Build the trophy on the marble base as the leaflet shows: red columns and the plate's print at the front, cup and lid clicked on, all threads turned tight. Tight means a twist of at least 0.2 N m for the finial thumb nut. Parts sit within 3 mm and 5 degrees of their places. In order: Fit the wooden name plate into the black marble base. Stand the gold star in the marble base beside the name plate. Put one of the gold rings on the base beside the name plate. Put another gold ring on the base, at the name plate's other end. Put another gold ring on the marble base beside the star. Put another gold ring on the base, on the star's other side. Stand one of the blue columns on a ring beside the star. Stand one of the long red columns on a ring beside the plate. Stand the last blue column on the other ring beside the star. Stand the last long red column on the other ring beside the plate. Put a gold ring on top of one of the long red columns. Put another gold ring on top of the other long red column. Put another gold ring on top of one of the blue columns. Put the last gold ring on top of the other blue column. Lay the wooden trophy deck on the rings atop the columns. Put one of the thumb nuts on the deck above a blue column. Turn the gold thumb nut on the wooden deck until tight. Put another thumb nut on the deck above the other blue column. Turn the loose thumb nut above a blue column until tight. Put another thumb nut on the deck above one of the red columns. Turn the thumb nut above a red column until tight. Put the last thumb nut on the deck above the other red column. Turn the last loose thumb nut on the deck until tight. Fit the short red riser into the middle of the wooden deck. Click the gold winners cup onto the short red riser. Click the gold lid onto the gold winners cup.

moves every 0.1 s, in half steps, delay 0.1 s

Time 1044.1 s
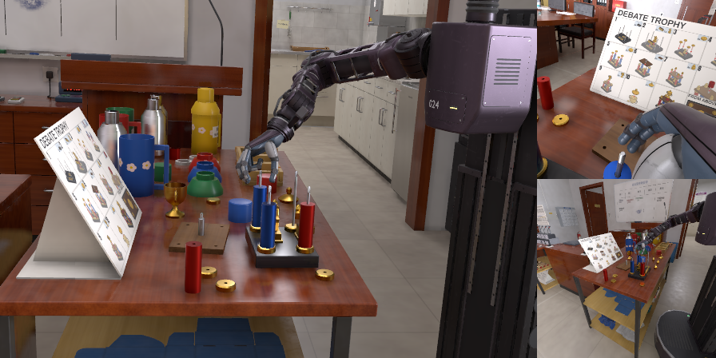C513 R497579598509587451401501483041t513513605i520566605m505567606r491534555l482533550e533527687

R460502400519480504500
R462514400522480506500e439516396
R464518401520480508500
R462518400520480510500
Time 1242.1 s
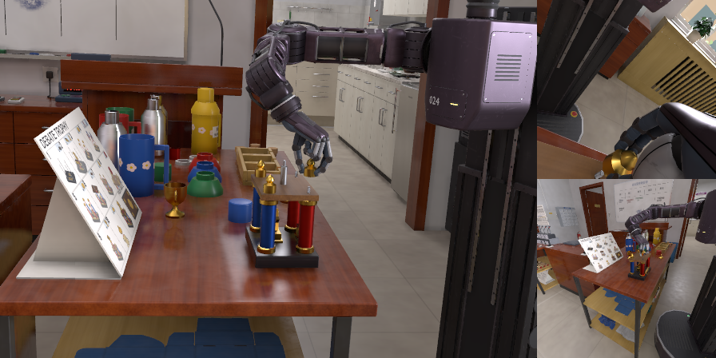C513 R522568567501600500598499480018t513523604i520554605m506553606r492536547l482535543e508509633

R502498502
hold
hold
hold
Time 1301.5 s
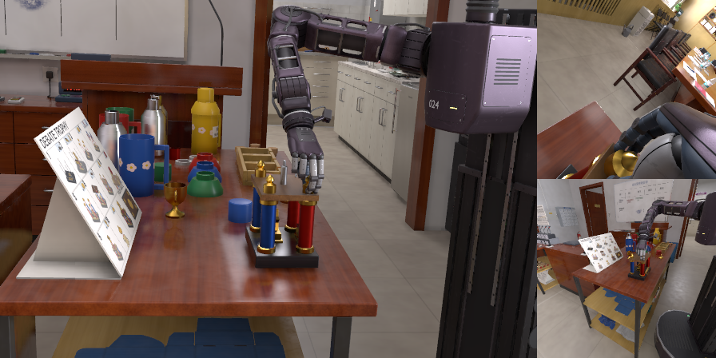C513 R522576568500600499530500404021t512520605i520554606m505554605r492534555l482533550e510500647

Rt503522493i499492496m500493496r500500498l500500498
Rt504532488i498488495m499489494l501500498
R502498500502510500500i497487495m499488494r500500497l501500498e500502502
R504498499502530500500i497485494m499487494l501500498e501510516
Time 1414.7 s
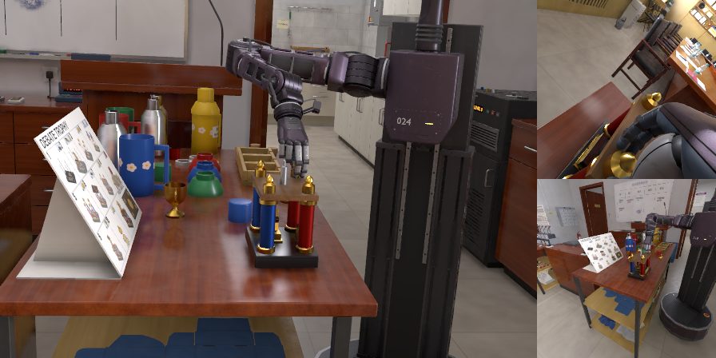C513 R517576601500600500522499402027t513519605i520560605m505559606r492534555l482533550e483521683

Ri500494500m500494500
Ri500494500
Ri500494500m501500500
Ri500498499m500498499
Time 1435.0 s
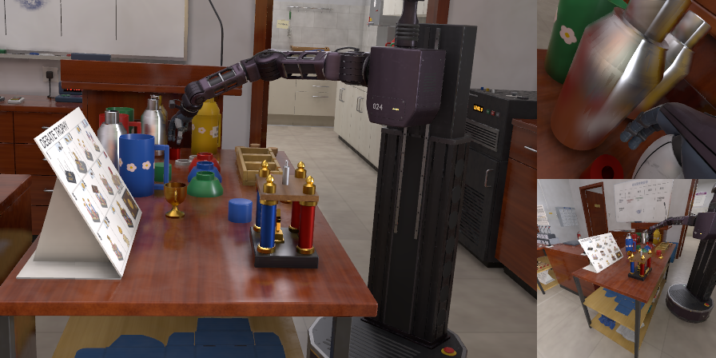C513 R420603809489599494452500588051t512508604i520571605m506571605r492534555l482533550e500532799

R502538498
R504522499
hold
hold
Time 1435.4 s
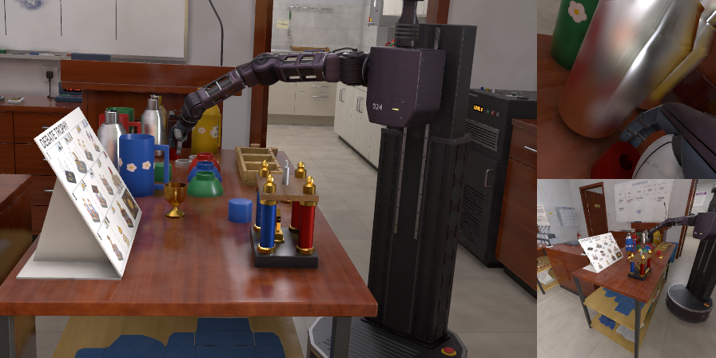C513 R420610809489599494452500588051t512508604i520571605m506571605r492534555l482533550e497535794

Rt500506500i500495500m500495500
hold
Ri500495500m500495500
Rt500504500i500495500m500495500
Rt500504500i500495500m500495500
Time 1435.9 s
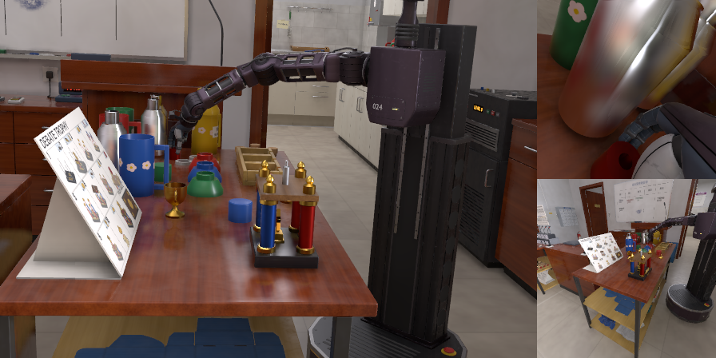C513 R420610809489599494452500588041t513513604i520566605m506567605r492534555l482533550e497535794

Rt500504500i500495500m500495500
Rt500500501i500495500m500495500
Rt500501500i500499500m500499500
Rt501507499i500498499m500498499r500500499l500500499
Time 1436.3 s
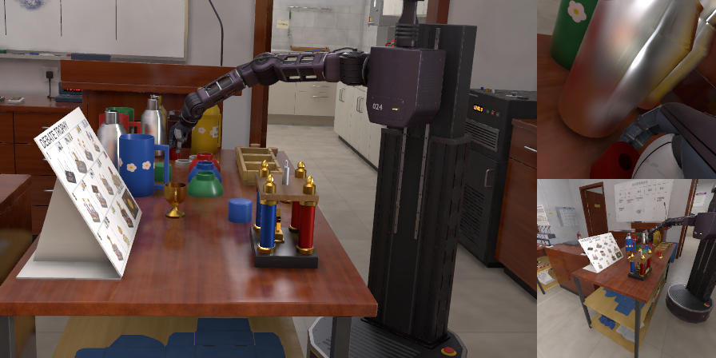C513 R420610809489599494452500588035t513514605i520561606m506562606r492534555l482533550e497535794

Rt501513497i500497499m499497498r500500497l500500498
Rt501513498i500495499m499495498
Ri499493499m500493498l501500498
Rr500500498l501501498
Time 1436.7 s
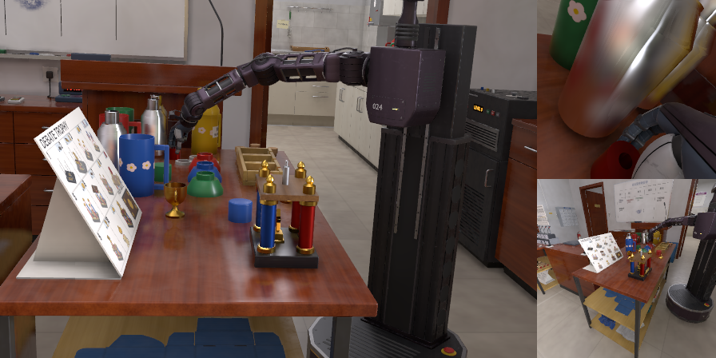C513 R420610809489599494452500588033t513516604i520562605m505562605r492534553l482533548e497535794

Rr500500498
Rt500512498i500494499m500494499r500500498l500500498
hold
R502492498r500500498l500500498
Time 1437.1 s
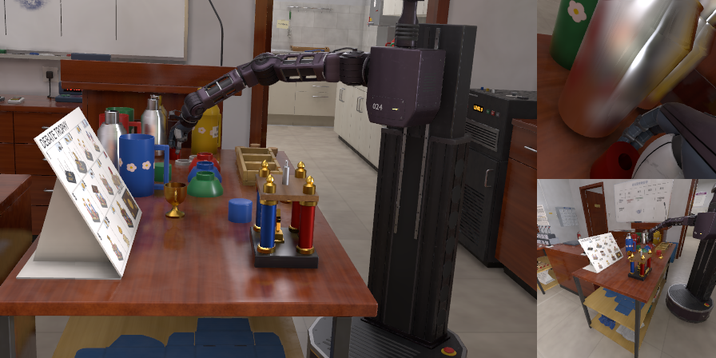C513 R420610809489599494452500588033t513516604i520561605m506561605r492534550l483533545e497535794

R502482498
R504466497
R504444497r499501499l500501499
R505430485500492500500
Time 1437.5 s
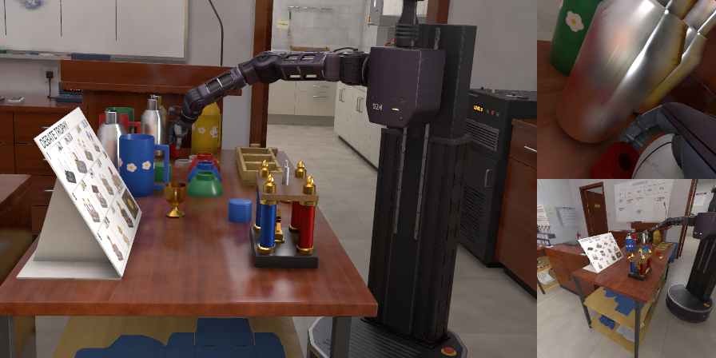C513 R420607809489599494452500588033t512516604i520561605m506561605r492534549l482533544e498534796

R507426462500480500500
R510438437500466500500
R512454418500456500500t502513498m499494498r500501499l500501499
R513468410500450500500
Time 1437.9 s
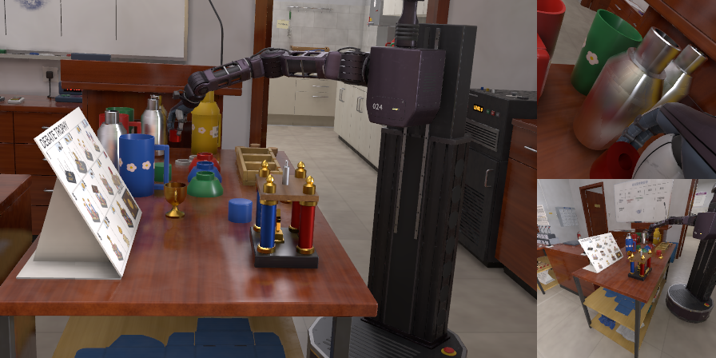C513 R421593801490599493440500580033t512516604i520561605m506561605r491534548l482534543e503531804

R512474408500446500500
R512476406500446498500
R513476404500446498500
R513476404498448500500
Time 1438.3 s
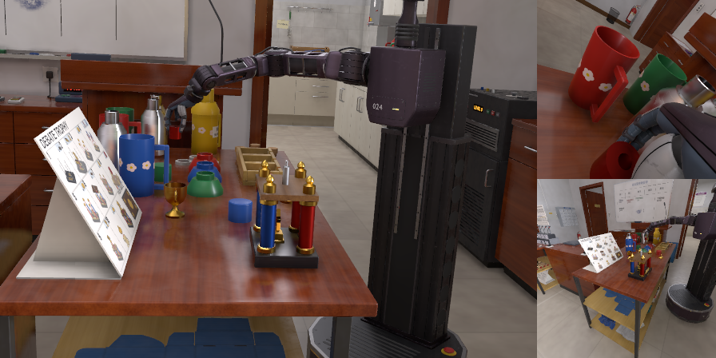C513 R424586780494599490412500548032t513516605i520561605m505561605r492535547l482535543e506530807

R513476404498448500500
R510482427500460500500
R505490464500480500500
hold
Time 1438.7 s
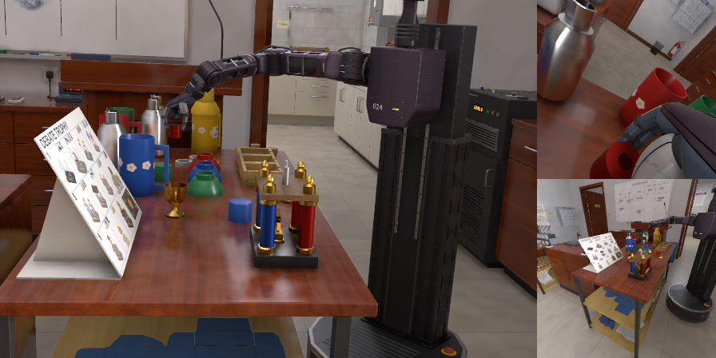C513 R426582764497599489402500520032t513516605i520561605m505561605r492535547l482535543e504530806

hold
hold
Rt500513498m500495499r500501500
B501503500
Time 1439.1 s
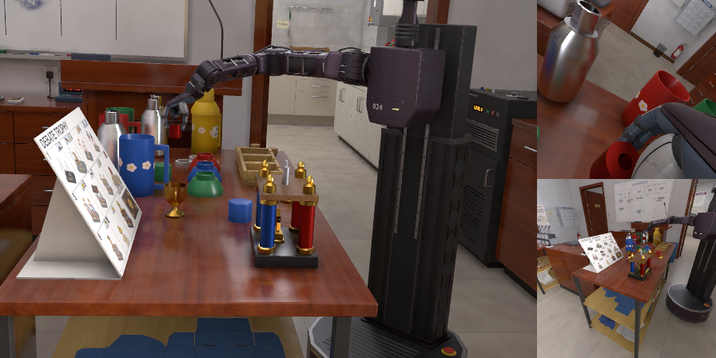C513 R427582763498599489402500517032t513516605i520561605m505561605r492535547l482535543e504530805

B505510500
R503498495 B511520500
R504496491500498500500 B517530499
B521539499
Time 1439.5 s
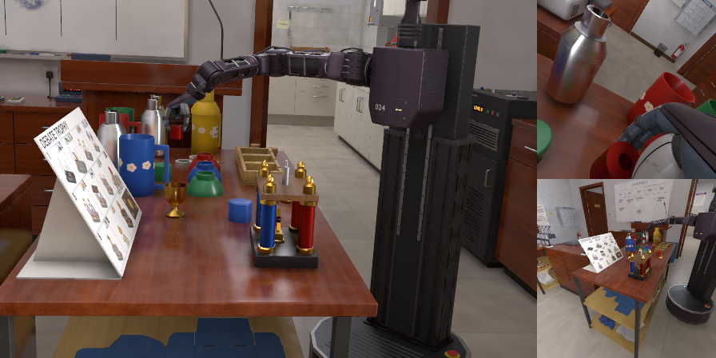C513 R428582759498599488402500518032t513516605i520561605m505562606r492536547l482535542e506530801

B525546499
B527551500
B529555499
B530557499
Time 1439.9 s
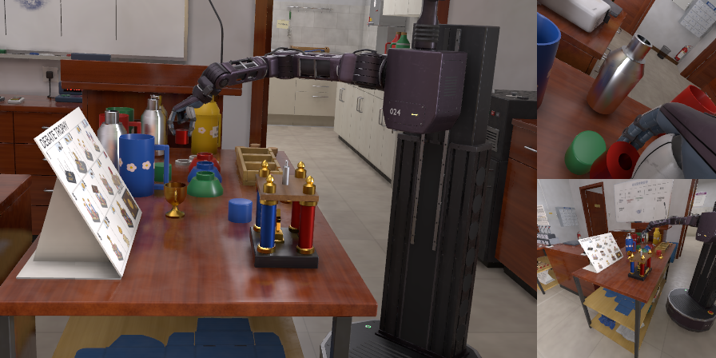C513 R436582734498599488401500517032t513516605i520561605m505562606r492536547l482535542e513530780

B530556499
R500500500 B529553500
B526547500
B522542499
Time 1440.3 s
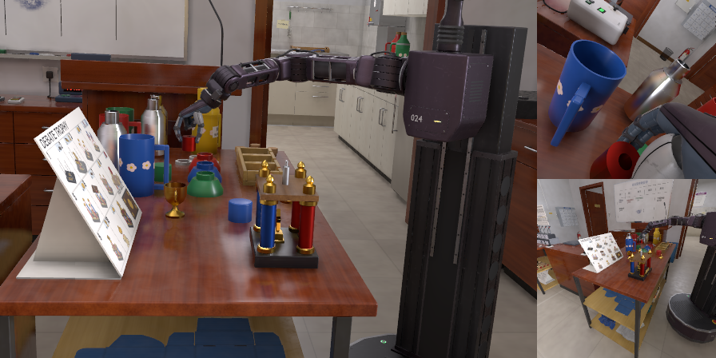C513 R445582708498599488401500517032t513516605i520561605m505562606r492536547l482535542e522530754

B518534499
B513524500
B507514500
hold
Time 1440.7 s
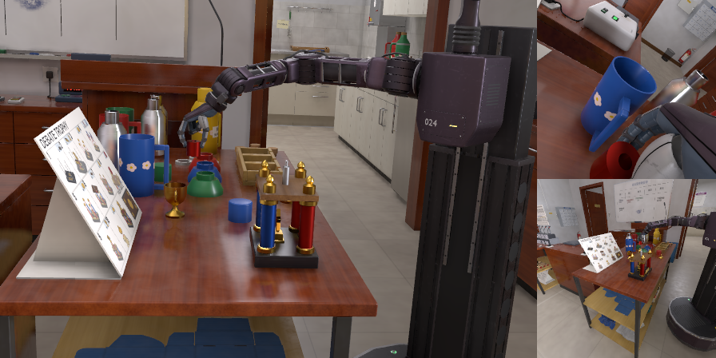C513 R449582694498599489401500517032t513516605i520561605m505562606r492536547l482535542e527530737

hold
hold
hold
hold
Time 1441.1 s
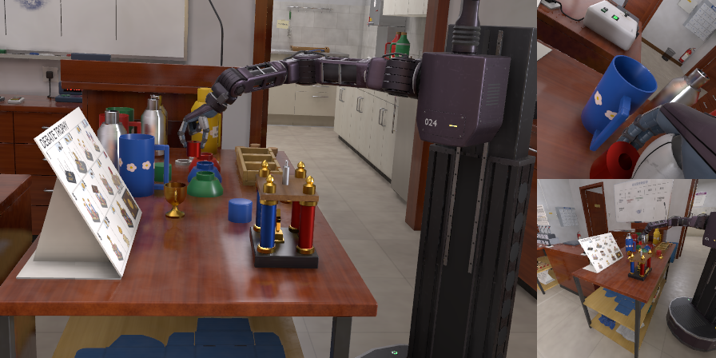C513 R449582695498599488402500517032t513516605i520561605m505562606r492536547l482535542e528530736

hold
hold
R522488459500490500500
R545474418500480500500
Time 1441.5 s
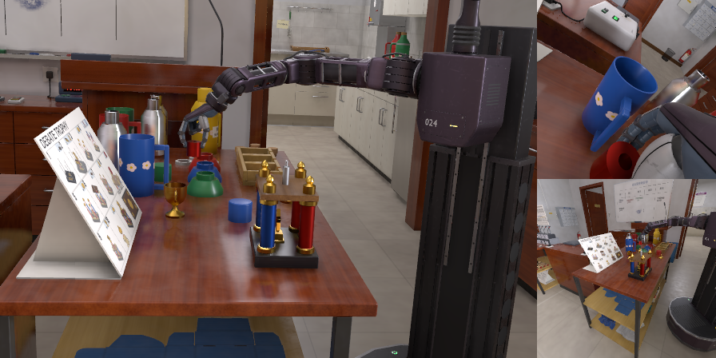C513 R450582693498599488401500517032t513516605i520561605m505562606r492536547l482535542e528530736

R555468399500476500500
R555470399500474500500
R551472400500474500500
R553470398500474498500
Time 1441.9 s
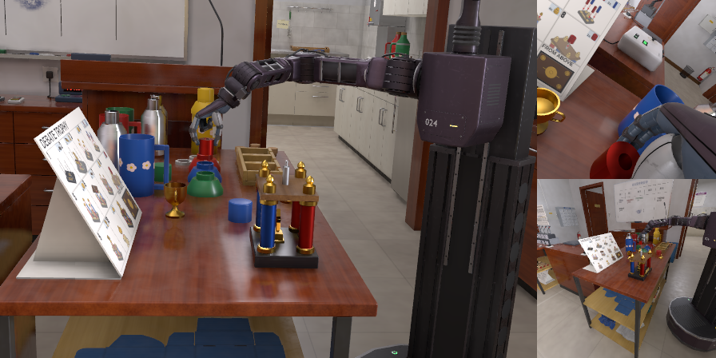C513 R461576673500599488400499499032t513516605i520561605m505562606r492536547l482535542e526529734

R553470398500476498500
R553470400498476500500
R555470399498474500500e477480456
R554470402500474498500
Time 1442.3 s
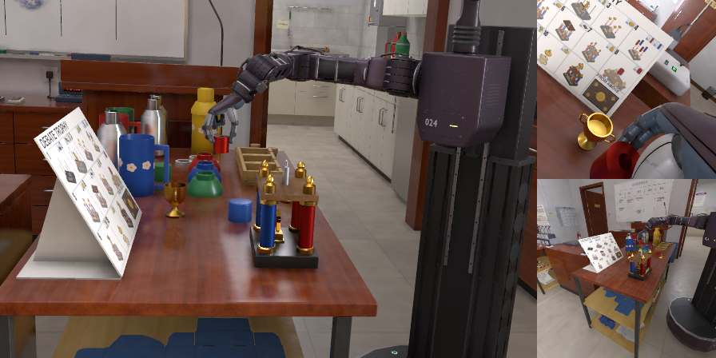C513 R473570652502599488402499481032t513516605i520561605m505562606r492536547l482535542e521526726

R552470402500474498500
R553472400500476500500
R553472400500476500500
R554472402498476498500e482474432
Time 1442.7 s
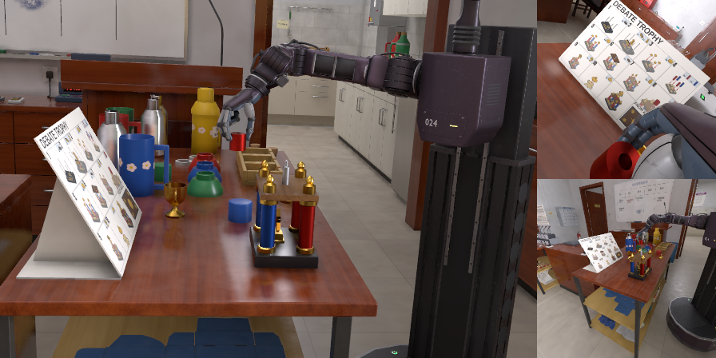C513 R484564631504599489407500464032t513516605i520561605m505562606r492536547l482535542e516522714

R554470402498474498500
R554468402500474500500
R555470399500474500500
R554472402498476500500
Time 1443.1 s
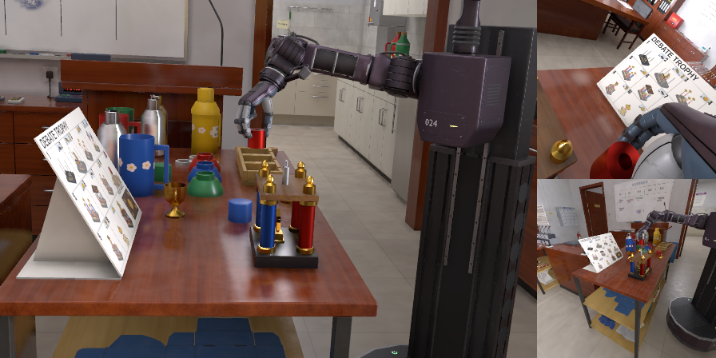C513 R495558610507599490415501447032t513516605i520561605m505562606r492536547l482535542e513517698

R554472402498476500500e502480420
R554474404498474500500e508480415
R550496413500472500500e508494427
R539520429500474500500e507510442
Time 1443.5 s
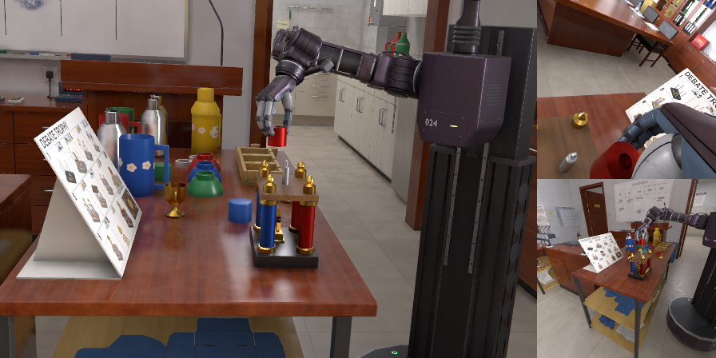C513 R506553590509599491427500432032t513516605i520561605m505562606r492536547l482535542e513513680

R522520459498484500500
R509508486498494500500
hold
hold
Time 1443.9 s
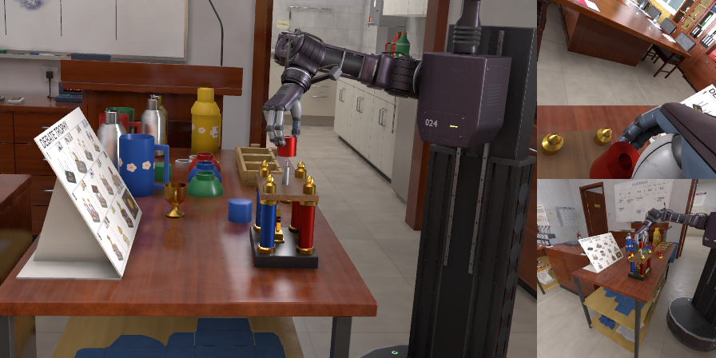C513 R510556582510599492434500425032t513516605i520561605m505562606r492536547l482535542e514514672

hold
hold
Rt502513497i498494499m500494498
R503498504
hold
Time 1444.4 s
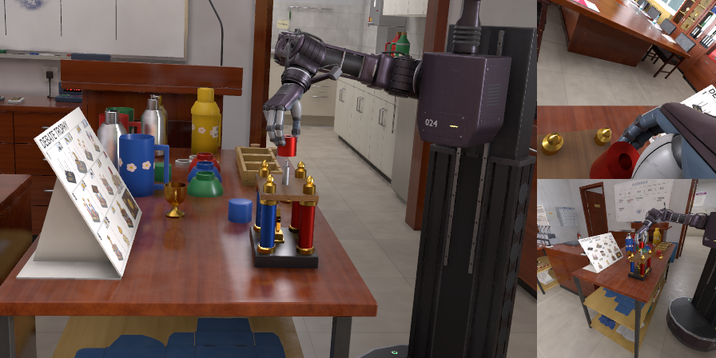C513 R510556582510599491434500425032t513516605i520561605m506561605r492536547l482535542e514514672

hold
hold
R504512499
R504526499
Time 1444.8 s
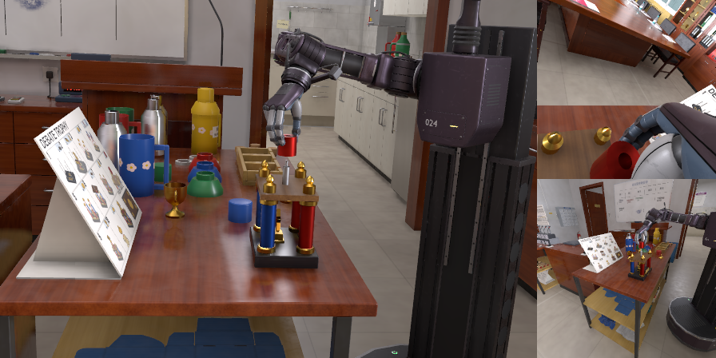C513 R510556583510599491434500425032t514516604i519561605m506561605r492536547l482535542e514514672

R504530501t500512498i500494499
R504524501498500500500
R504518501
R504514499
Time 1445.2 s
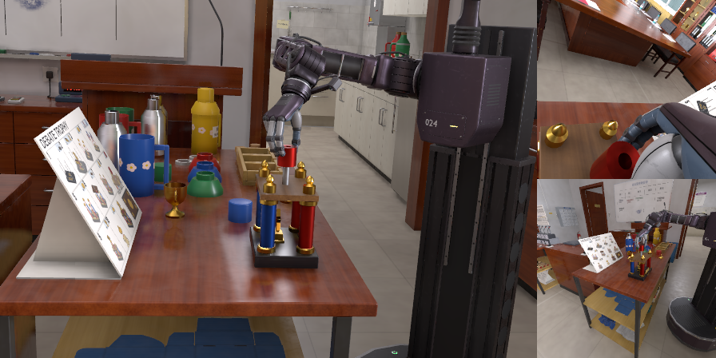C513 R510561583510599491434500425032t513516604i519561605m506561605r492536547l482535542e514517672

hold
hold
hold
R502508502t499513497m500495499
R502520502
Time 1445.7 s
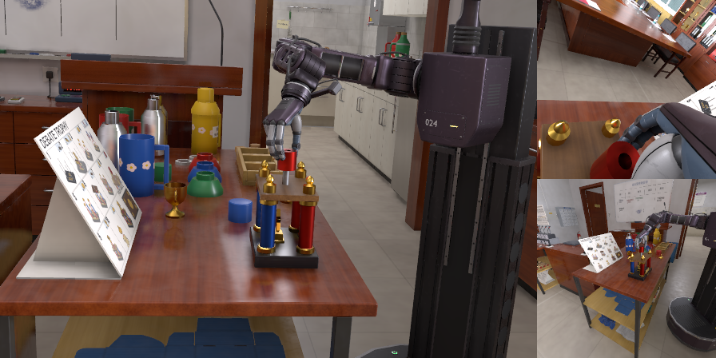C513 R511563583510599491434500425033t513516604i519561605m506561605r492536547l482535542e513518672

R502526502
R502526500
R504526499
R504524499t501509498i500495499m500495498
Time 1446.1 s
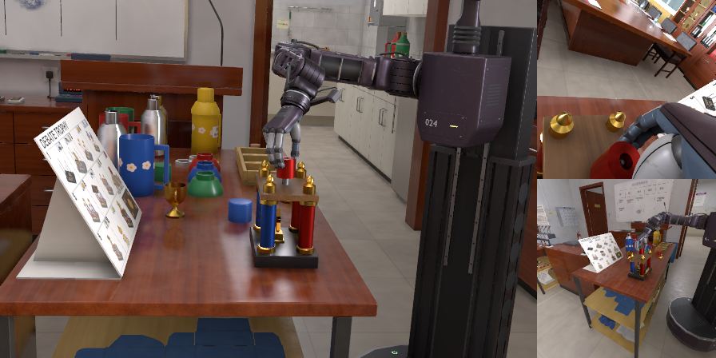C513 R510568583510599491434500425032t512517604i519561605m506562606r492536547l482535542e513521672

R502514502t500503500i500498500m500498500
R502504502t500499500i500501500m500501500
Rt500497500i500504500m500504500
Rt500496500i500505500m500505500
